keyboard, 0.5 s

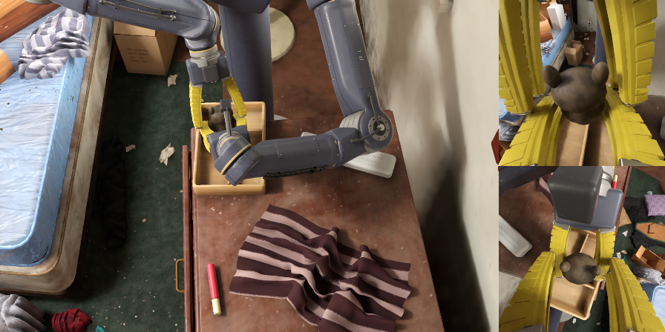R -141 1170 820, 15 84 -53, -96 0 -27, 86. L -142 1217 833, -22 57 79, 96 0 27, 60. Camera 2255, -5 86 51, 100 6 0

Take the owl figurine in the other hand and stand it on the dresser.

R> a22 r51 w28 x1 L> d1 f2 s11 q1 x10
